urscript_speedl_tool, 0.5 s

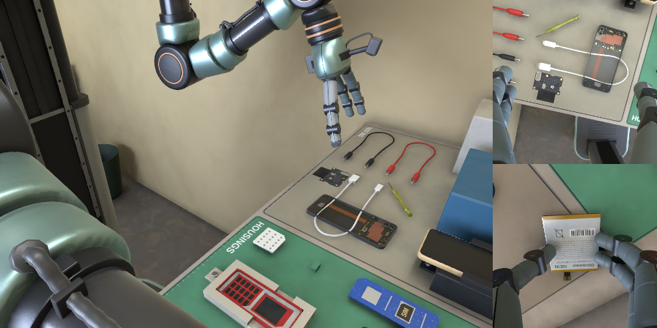R 72 379 3, 1 100 0, 97 -1 25, 41, tips 0 -30 146, 12 29 147, -12 29 147. L 182 238 551, 33 93 -17, -47 0 -88, 126, tips 0 75 145, 12 -74 147, -12 -74 147. Base. Camera 398, 0 51 86, 100 0 0

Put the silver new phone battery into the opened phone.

speedl(in_tool([0.006, -0.020, -0.045, 0.00, 0.00, 0.00]), a=5) # right
rq_move(202) # right
set_thumb([0.000, 0.011, -0.003]) # right
set_index([0.000, -0.007, -0.002]) # right
set_middle([0.000, -0.008, -0.002]) # right
speedl(in_tool([0.001, 0.000, 0.001, 0.00, 0.00, 0.00]), a=5) # left
rq_move(0) # left
set_thumb([0.000, 0.000, 0.000]) # left
set_index([0.000, 0.000, 0.000]) # left
set_middle([0.000, 0.000, 0.000]) # left
set_base([0.000, 0.000, 0.000])
